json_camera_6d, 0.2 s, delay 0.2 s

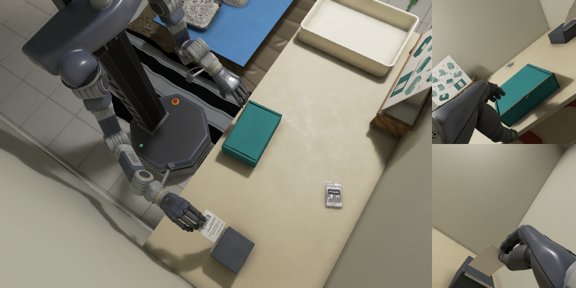R -49 248 995, 71 63 32, 42 0 -91, 0, tips 14 43 124, 21 54 125, 5 55 125, -12 50 121, -28 52 109. L 67 -175 1213, 28 53 80, -74 -42 53, 79, tips 15 0 124, 21 -95 126, 4 -93 126, -13 -94 122, -28 -95 107. Base. Camera 1194, -7 -36 -93
{"right": {"position": [-0.049, 0.248, 0.995], "rotation": [0.569, -0.779, 0.263, 0.415, -0.004, -0.910], "gripper": 0.000, "thumb": [0.014, 0.043, 0.124], "index": [0.021, 0.054, 0.125], "middle": [0.005, 0.055, 0.125], "ring": [-0.012, 0.050, 0.121], "little": [-0.028, 0.052, 0.109]}, "left": {"position": [0.067, -0.175, 1.213], "rotation": [-0.617, 0.737, -0.276, -0.737, -0.418, 0.530], "gripper": 0.079, "thumb": [0.015, 0.000, 0.124], "index": [0.021, -0.095, 0.126], "middle": [0.004, -0.093, 0.126], "ring": [-0.013, -0.094, 0.122], "little": [-0.028, -0.095, 0.107]}, "base": [0.000, 0.000, 0.000]}

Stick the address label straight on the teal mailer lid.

{"right": {"position": [0.002, 0.159, 1.020], "rotation": [0.546, -0.760, 0.352, 0.489, -0.053, -0.871], "gripper": 0.000, "thumb": [0.016, 0.050, 0.121], "index": [0.020, 0.047, 0.122], "middle": [0.005, 0.052, 0.123], "ring": [-0.012, 0.050, 0.121], "little": [-0.028, 0.052, 0.109]}, "left": {"position": [0.109, -0.171, 1.195], "rotation": [-0.805, 0.505, -0.311, -0.589, -0.614, 0.525], "gripper": 0.086, "thumb": [0.015, 0.003, 0.125], "index": [0.021, -0.097, 0.126], "middle": [0.004, -0.097, 0.125], "ring": [-0.013, -0.097, 0.122], "little": [-0.028, -0.098, 0.106]}, "base": [0.000, 0.000, 0.000]}
